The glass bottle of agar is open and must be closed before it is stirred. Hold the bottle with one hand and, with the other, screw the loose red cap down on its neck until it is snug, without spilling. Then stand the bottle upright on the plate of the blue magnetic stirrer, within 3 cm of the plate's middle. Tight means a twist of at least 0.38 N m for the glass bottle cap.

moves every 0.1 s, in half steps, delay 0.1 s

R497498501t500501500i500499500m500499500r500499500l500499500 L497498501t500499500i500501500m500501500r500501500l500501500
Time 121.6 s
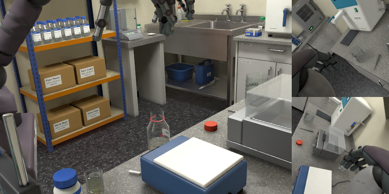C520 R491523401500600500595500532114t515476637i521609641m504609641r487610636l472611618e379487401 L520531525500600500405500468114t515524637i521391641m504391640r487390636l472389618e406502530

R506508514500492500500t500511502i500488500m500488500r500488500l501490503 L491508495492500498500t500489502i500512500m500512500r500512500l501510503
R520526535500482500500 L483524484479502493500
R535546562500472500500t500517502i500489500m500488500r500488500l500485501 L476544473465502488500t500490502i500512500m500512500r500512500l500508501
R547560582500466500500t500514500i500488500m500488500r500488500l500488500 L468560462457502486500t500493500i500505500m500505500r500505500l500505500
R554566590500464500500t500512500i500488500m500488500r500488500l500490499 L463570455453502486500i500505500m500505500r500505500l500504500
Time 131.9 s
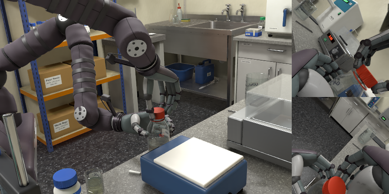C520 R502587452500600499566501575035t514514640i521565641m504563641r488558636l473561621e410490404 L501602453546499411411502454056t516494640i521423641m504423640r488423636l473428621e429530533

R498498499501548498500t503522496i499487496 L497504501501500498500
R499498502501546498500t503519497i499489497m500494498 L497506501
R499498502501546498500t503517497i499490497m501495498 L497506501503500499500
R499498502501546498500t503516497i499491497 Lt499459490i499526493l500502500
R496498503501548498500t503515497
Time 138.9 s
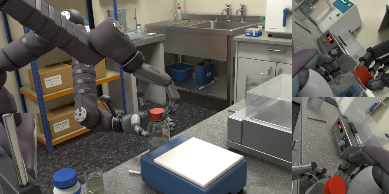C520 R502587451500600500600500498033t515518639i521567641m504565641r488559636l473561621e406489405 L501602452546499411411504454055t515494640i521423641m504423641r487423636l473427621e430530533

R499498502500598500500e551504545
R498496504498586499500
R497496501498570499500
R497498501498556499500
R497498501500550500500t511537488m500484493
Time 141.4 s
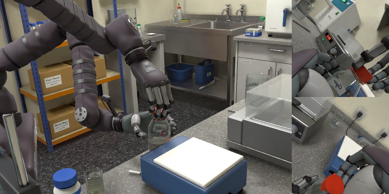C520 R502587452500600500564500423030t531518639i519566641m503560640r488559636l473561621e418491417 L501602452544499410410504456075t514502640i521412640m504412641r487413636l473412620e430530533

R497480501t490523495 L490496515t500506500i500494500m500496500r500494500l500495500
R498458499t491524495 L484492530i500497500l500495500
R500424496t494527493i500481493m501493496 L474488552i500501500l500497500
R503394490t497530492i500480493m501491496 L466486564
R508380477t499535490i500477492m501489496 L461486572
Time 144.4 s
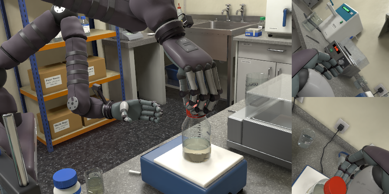C520 R523565406500600500565500424033t515517640i521566641m504565641r488559636l473561621e414491407 L491598472545499410411504455086t514508640i521408640m504408641r487407636l473405620e421523547

hold
hold
hold
hold
R497498501t500517497i499489497m501494498
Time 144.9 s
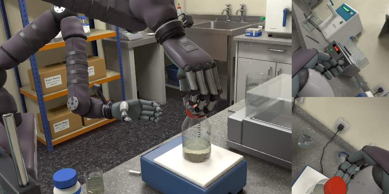C520 R523565406500600500565500424033t515517640i521566641m504565641r488559636l473561621e414491407 L491598472545499410411504455086t514508640i521408640m504408641r487407636l473405620e421523547

Rt501500500i500499500m500499500
Rt500498500i500502500m500502500r500502500l500502500
Rt500496500i500504500m500504500r500505500l500505500
Rt500494499i500507499m500507499r500512500l500510500
Rt500496500r500511500l500510500
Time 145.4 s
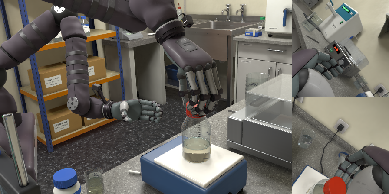C520 R523565406500600500565500424040t515513640i521569641m504568641r487562636l473564621e414491407 L491598472545499410411504455086t514508640i521408640m504408641r487407636l473405620e421523547

Rt500499500i500501500m500503500l500508500
Rt500502500m501500500
Rt500503500i500497500l500502500
Rm500499500
R497490501t500493500i500507500m500507500r500508500l500509500
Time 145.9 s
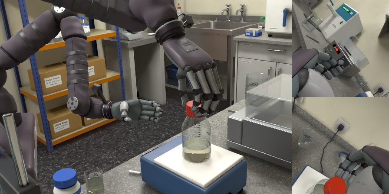C520 R523565406500600500565500424044t515513640i521571640m504571640r487572636l473574621e414491407 L491598472545499410411504455086t514508640i521408640m504408641r487407636l473405620e421523547

R497476501
R492452502
R482424504t500498500
R462408507
R441406509
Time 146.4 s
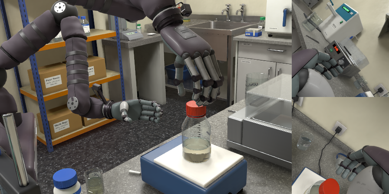C520 R520555407500600500565500424058t515505640i521578641m504579640r487579636l473582621e410490406 L491598472545499410411504455086t514508640i521408640m504408641r487407636l473405620e421523547

R440428511
R458458507
hold
hold
hold
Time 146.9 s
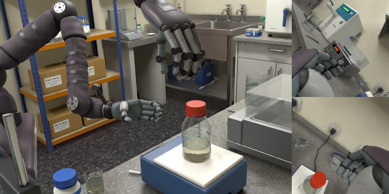C520 R513546408500600500565500424058t515505640i521578641m504579640r487579636l473582621e403488404 L491598473545499410411504455086t514508640i521408640m504408641r487407636l473405620e421523547

hold
hold
hold
hold
hold
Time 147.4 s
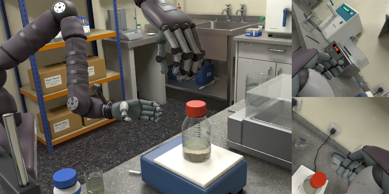C520 R513546408500600500565500424058t515505640i521578641m504579640r487579636l473582621e403488404 L491598472545499410411504455086t514508640i521408640m504408641r487407636l473405620e421523547

hold
hold
hold
hold
hold
